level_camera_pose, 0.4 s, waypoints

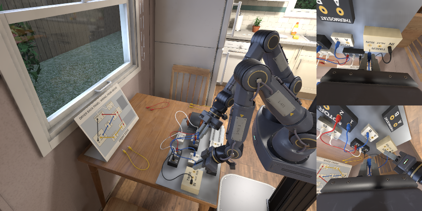R 226 654 701, -51 80 -31, 52 0 -85, 11. L 196 740 576, -56 80 22, -36 0 -93, 11. Base. Camera 837, 1 56 83, 100 -2 0
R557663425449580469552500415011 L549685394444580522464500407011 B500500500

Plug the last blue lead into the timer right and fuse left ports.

R557663425449580469552500415000 L549687394444580522464500407000
